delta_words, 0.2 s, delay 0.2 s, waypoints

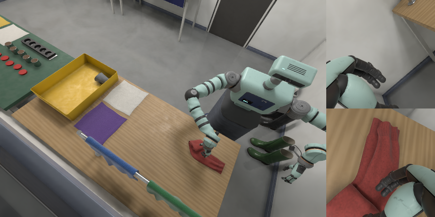R 358 971 294, -21 87 44, 37 48 -79, 42, tips 12 12 105, 18 66 105, 3 67 106. L 784 860 127, -1 100 1, 46 0 89, 40, tips 13 -13 104, 18 -66 105, 3 -66 105. Base. Camera 1832, 8 85 52, 100 -10 0

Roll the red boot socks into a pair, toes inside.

R left 4 up 14 away 8 tipnear 12 tipright 6 open 11t501494500i500507500m500506500 L right 0 tipaway 0 open 1t500501500i500500500m500500500 B500500500
